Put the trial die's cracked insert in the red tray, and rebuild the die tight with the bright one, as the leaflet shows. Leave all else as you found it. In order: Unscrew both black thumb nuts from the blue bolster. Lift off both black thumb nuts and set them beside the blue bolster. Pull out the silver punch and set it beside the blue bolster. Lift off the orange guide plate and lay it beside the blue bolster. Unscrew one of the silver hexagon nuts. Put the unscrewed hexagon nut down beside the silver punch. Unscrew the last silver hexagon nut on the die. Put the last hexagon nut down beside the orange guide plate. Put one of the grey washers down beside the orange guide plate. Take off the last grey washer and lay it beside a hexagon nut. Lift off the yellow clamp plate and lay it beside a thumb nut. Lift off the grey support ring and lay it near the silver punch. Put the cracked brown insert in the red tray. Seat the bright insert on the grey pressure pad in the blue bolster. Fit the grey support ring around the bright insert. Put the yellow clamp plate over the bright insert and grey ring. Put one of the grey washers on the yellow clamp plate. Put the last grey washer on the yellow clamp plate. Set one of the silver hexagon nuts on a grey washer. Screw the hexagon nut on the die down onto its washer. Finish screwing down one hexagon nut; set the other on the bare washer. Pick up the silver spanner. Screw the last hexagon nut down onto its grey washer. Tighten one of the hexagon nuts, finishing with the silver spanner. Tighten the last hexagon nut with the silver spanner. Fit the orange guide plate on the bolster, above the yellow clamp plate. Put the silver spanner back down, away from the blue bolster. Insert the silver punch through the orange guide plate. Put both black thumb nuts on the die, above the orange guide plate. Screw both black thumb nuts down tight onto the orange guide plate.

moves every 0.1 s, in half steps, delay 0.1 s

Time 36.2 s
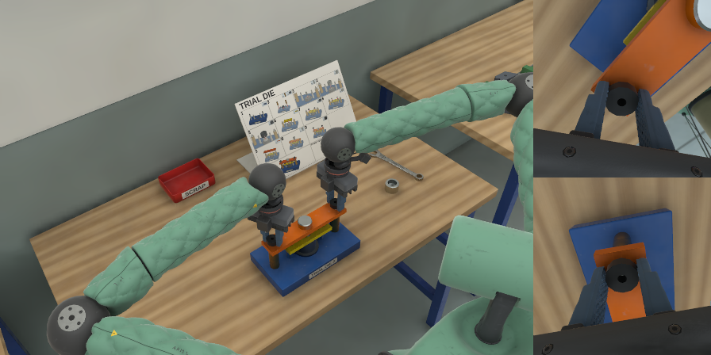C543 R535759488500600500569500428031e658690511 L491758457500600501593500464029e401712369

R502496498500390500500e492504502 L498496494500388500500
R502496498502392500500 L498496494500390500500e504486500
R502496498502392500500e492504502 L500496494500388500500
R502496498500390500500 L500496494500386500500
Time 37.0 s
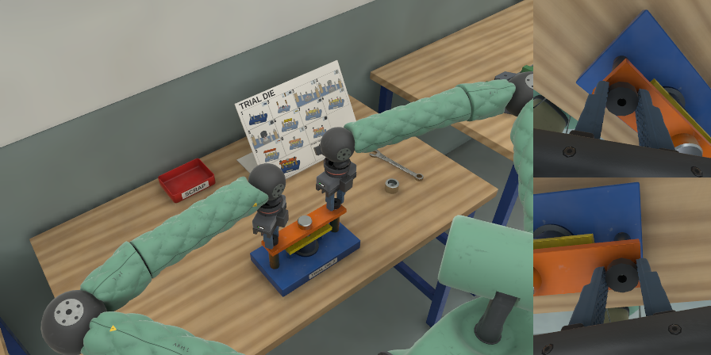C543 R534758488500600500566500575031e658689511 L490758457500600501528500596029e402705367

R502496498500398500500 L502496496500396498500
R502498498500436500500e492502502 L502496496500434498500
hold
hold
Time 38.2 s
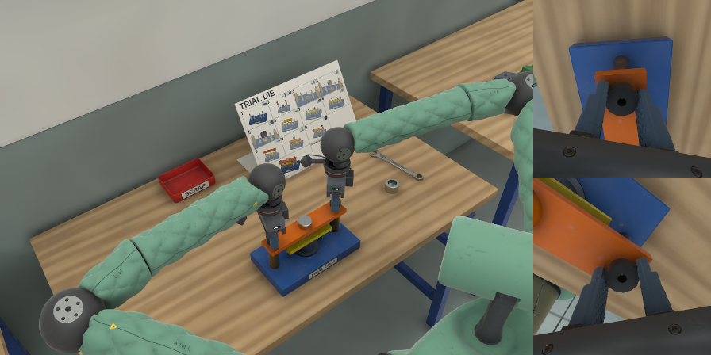C543 R534758488500600500512500599031e658689510 L490758457500600500469500595030e403701366

hold
R504496498500502500500 L502496500500502500500
R504496498500538500500 L502496500500534500500
R502496500502582500500e492484496 L504496498500578500500
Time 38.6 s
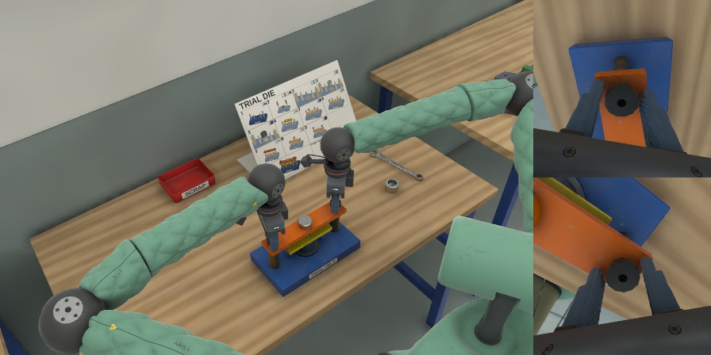C543 R535759488500600500517500598039e658689510 L490758457500600500474500596039e403701366

R502498500502602500500 L504496498500602500500
R502498498500606502500e492474490 L502496498500606500500e498520510
R502496498500608502500 L502496498500608500500
R502496498500610500500e492480494 L504498498502610500500
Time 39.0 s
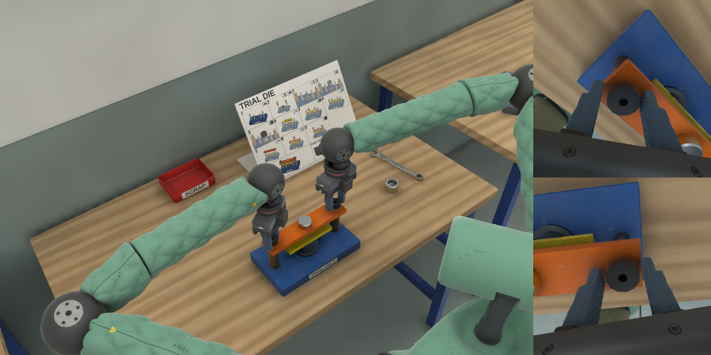C543 R534759488500600500581500558039e658682508 L490758457500600500547500588039e402705367

R502496500500608500500e492500502 L502498500502608500500
R502498500500606500500e494506504 L502498500500608502500
R504498500500606500500e494506504 L504498500500608502500e499516512
R504498498500608502500e494506504 L504496498500608500500
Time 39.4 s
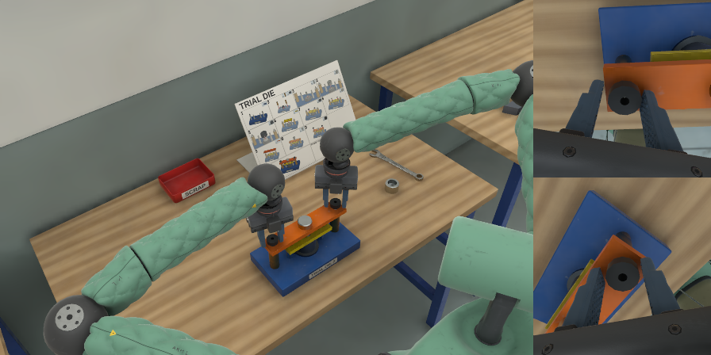C543 R534758488501600500598500479039e657679506 L490758457500600500597500523039e402709368

R502498498500608502500e494508504 L502496498500606500500
R502498498500608500500e492506504 L502498498500608500500
R502498498500608500500e492508506 L502498500500608500500
R502496500500610500500e494510506 L502498500500610502500
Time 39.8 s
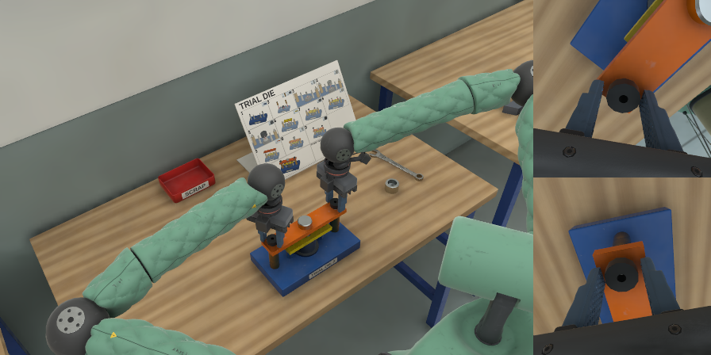C543 R534758488500600500551500414039e657678506 L490758457500600500583500444039e401712368

R502498500500608500500e494510506 L504496498500608502500
R502498498500610502500e494508504 L504496498500610500500
R502496498500610502500e494508504 L502496498500610500500
R504496498500608500500e494510506 L502498498500608500500
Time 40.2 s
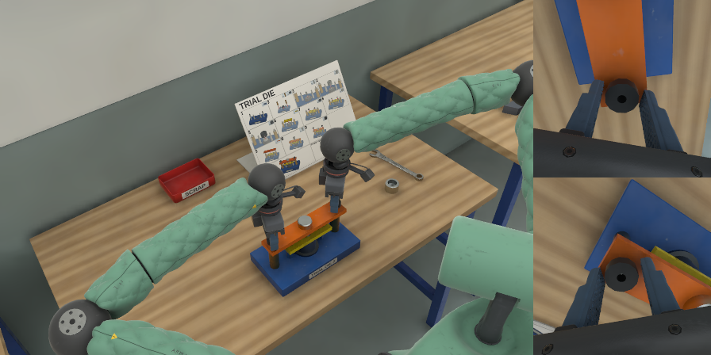C543 R534759488500600500471500404039e657678506 L490758457500600500515500401039e401716369

R504498498500610500500e494508506 L504498500500610500500
R502498500500606502500e494506504 L504498500500606500500
R502498500500608502500e494508504 L502498498500608500500
R502496498500608500500e494510506 L502496498500608502500
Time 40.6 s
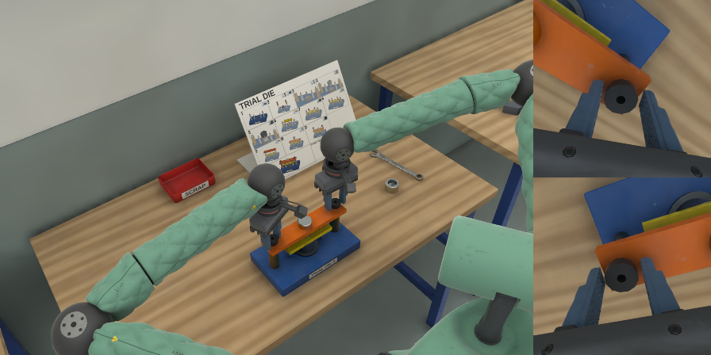C543 R534758488500600500410500457039e657678506 L490758457500600500437501422039e401719370

R502496498500608500500e494510506 L502496498500608502500
R502498498500608502500e494506504 L502496500500608500500
R504498498500608502461e496508504 L502498500500608500461
R504498498500578500500e494510506 L504498498500578502500
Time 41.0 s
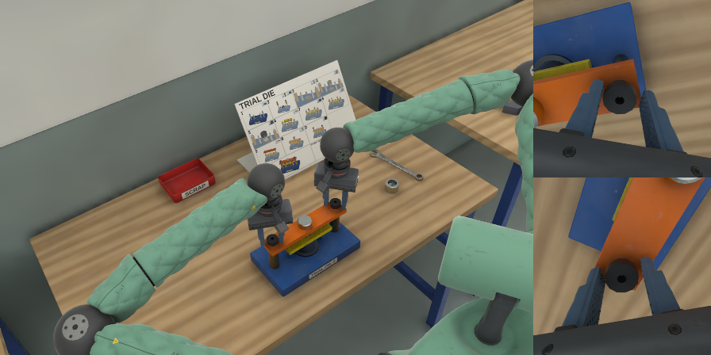C543 R534758488500600500408500538039e657678506 L490758457500600500400500494039e401722371

R502498500500534500500 L504498498500534502500
R502498500500508500500 L500496500500508500500
hold
R502498498500470500500 L500496500500470500500
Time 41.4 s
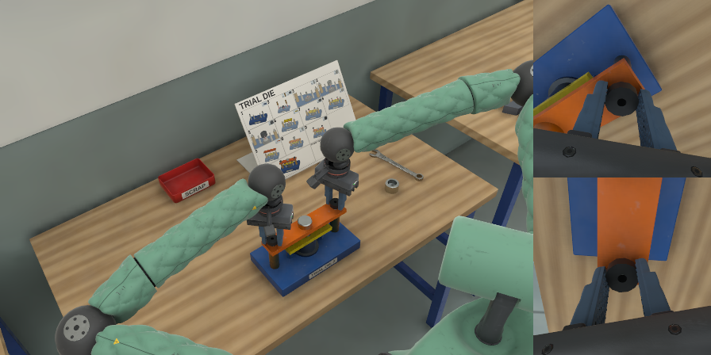C543 R534758488500600500420500560029e657678506 L491758457500600500402500520031e401724371

R502498498500426500500e497534516 L500496500500424500500
R502498498500398500500e497546520 L500496500500396500500
R502498500500392500500e497542518 L500496500500390500500
R502498500500390500500e497542518 L498496500500388500500
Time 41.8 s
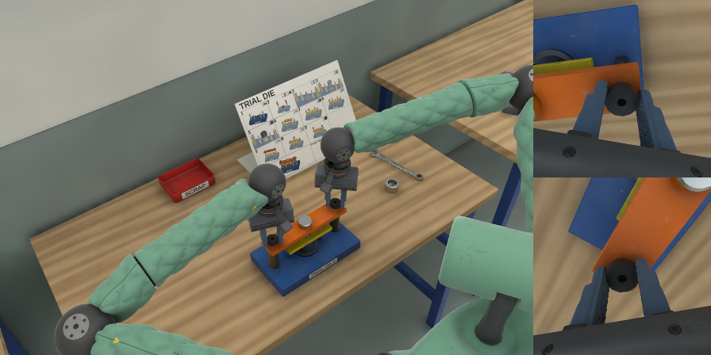C543 R534758488500600500400500508029e658683508 L491758457500600500406500465031e401722371

R502498500500390498500e493538516 L498496500500388500500
R502498500500392498500 L498496500500388500500
R502498500500390500500 L498496498500386500500e502488500
R502498498500392500500e494508504 L496496498500388500500
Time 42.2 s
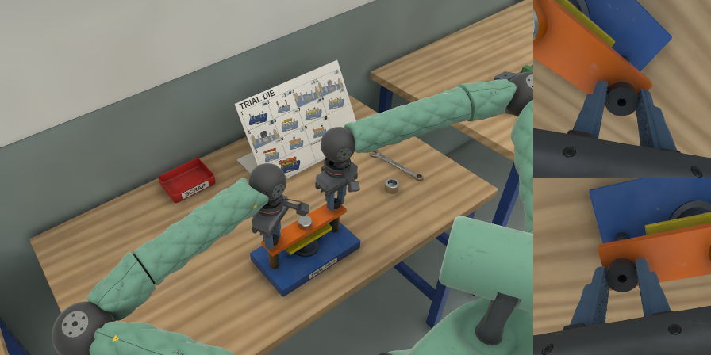C543 R535758488500600500428500431029e658689511 L491758457500600500464500407031e401719371

R502498498502394498500 L496496498500390500500
R500498498502392498500e492504502 L496496498500390502500e500484500
R500498498500392498500 L496496496500390502500
R502498498502390500500e494504502 L496496496500388502500
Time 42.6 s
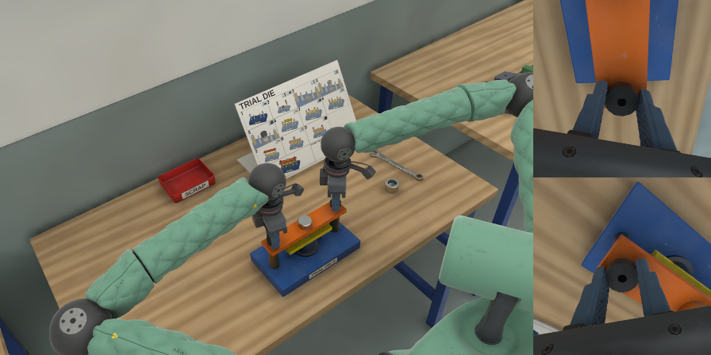C543 R535758488500600500502500400029e658690511 L491758457501600500544500410031e401715370

R502498498502392500500 L496496496498390500500
R502498498502392498500e492504502 L498496496500390500500e502486502
R500498498502392500500 L498496494498388502500
R500498498502390500500e492504502 L498496494498386500500e504484502
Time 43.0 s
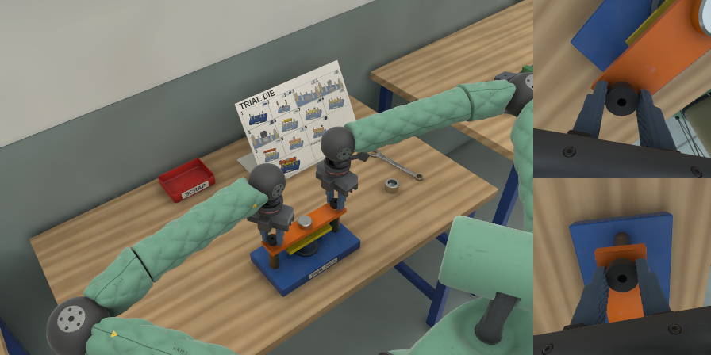C543 R535758488500600500575500433029e658690511 L491758457500600501596500471031e401712368

R502498498502390500500 L498496494498388500500
R502498496502390500500e494502502 L500496494498388500500
R502498496502390500500 L500496494498388500500
R502498496502392500500e494506504 L500496494500390500500e504484502
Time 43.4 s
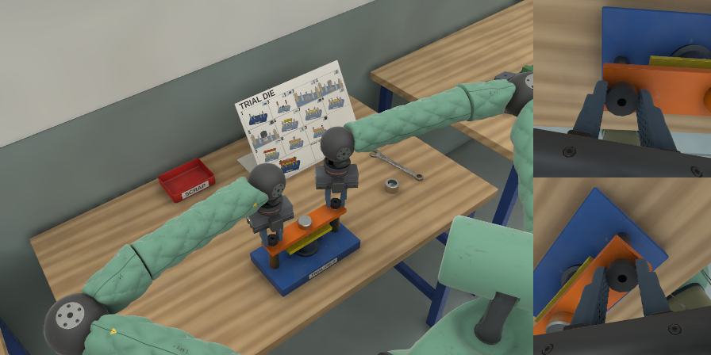C543 R534758488500600500599500511029e658689511 L490758457500600501586500552031e402708368

R502498496500390500500 L500496494500388498500
R502498496500392500500e494506504 L502496494500388498500e504486500
R502498496500392500500 L502496496500388498500
R502498498500392500500e496508504 L502496496500388498500
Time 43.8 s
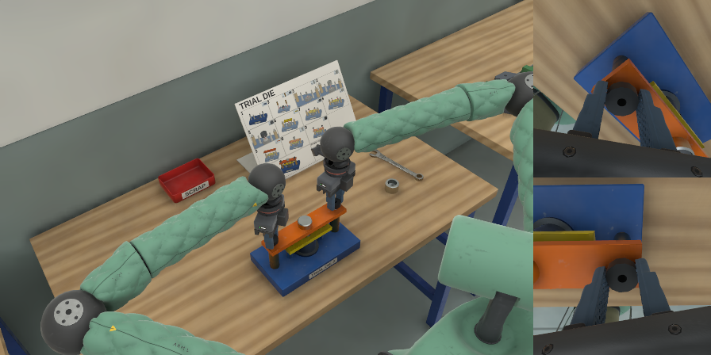C543 R534758488500600500559500581029e658689511 L490758457500600501518499598031e402704367

R502498498500414500500 L502496496500412500500
R502498498500454500500 L502496496500454500500
hold
L502496498500496500500
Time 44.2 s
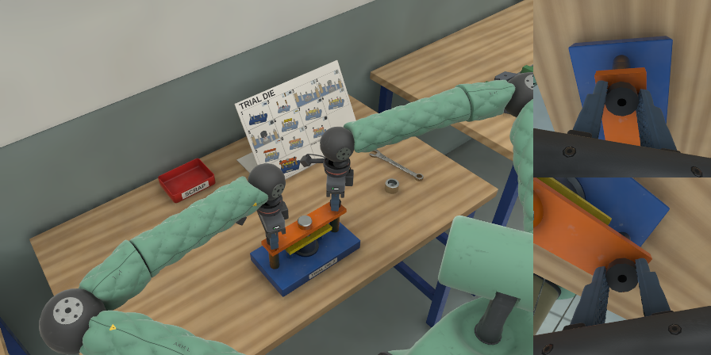C543 R534758488500600500512500599029e658690511 L490758457500600501469499595031e403702366

hold
hold
R504498498500500500510 L502496498500500500510
L502496498500500500508
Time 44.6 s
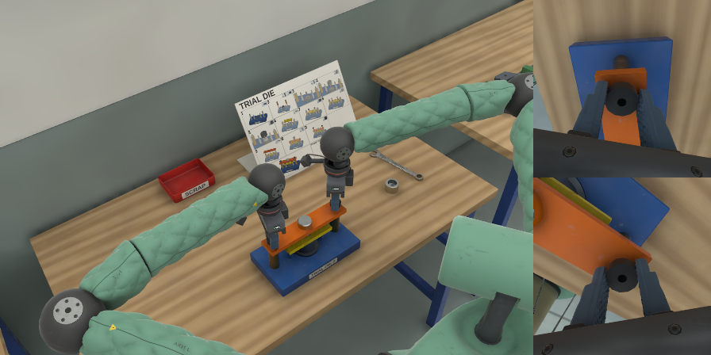C543 R534758488500600500512500599029e658690511 L490758457500600501468499595031e403702366

hold
hold
hold
hold
R502498498500522500500 L502498498500518500500e504500508
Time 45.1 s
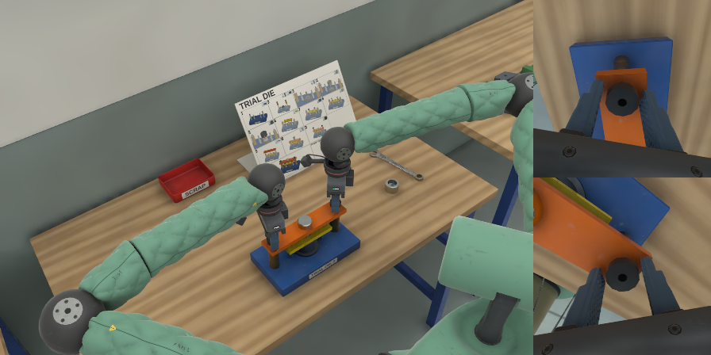C543 R535758488500600500512500599039e658690511 L490758457500600500468500595039e403702366

R502498498500566500500 L502496498500560500500
R502496498502596500500 L502496498500592500500
R502494498502606500500e492472490 L502498498500602500500e497522512
R502496498500608502500 L502498498500602502500
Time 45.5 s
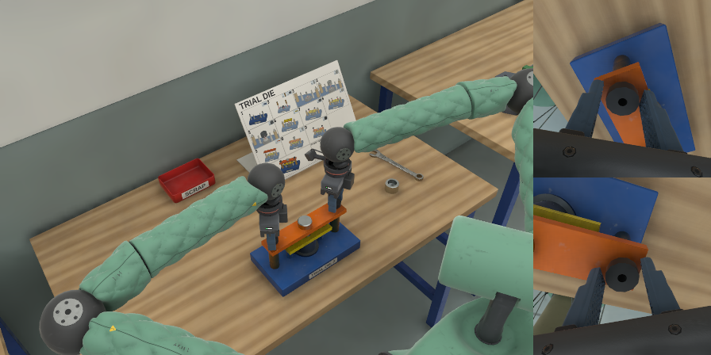C543 R535758488501600500553499585039e658685509 L490758457500600500508500600039e402704366

R502498500500610502500e492472490 L504496500500604502500
R502496500500610500500e490486496 L504498500500604500500
R502498500500610500500e492500502 L502496500500604500500
R502498500500608500500e494506504 L502498498500602500500
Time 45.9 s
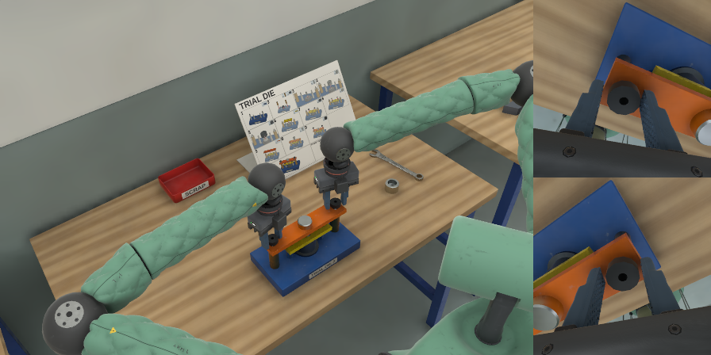C543 R534758488500600500598500518039e657679506 L490758457500600500577500564039e402707367

R502496498500608500500e494506504 L504498498500604500500
R504498498500606500500e494508504 L504496498500602500500
R504498498502608500500e494508506 L502496500500602500500
R502498498502610502500e494508506 L502496500502604500500
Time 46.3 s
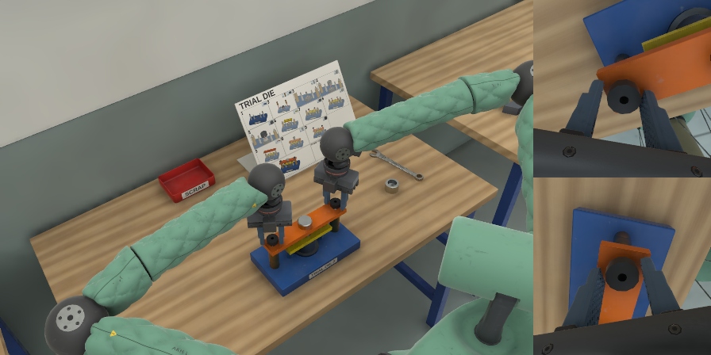C543 R534758488501600500581500441039e657678506 L490758457500600500600500492039e401711368

R502498498500610502500e494506504 L502498498502604500500
R502498500500608500500e496510506 L502498498500602502500
R502496500500608500500e494510506 L504496500500602502500
R502496498500608502500e494508504 L504498500500602500500
